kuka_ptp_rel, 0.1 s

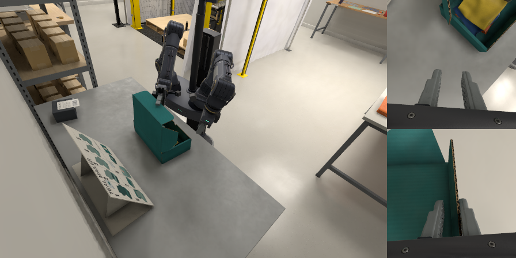R joints -72 49 -37 110 9 -52 -89, 510 181 260, 81 57 9, -12 3 99, 21. L joints 6 27 -28 48 10 98 -95, 504 432 272, 11 -24 -97, -91 -42 0, 28. Torso joints 425. Base. Camera 1066 757 885, -61 -39 -69, -61 78 10

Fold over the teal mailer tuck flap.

R: PTP_REL {A1 -0.03, A2 -1.77, A3 0.53, A4 -0.55, A5 0.34, A6 4.17, A7 0.89}
R: GRIP(20.4)
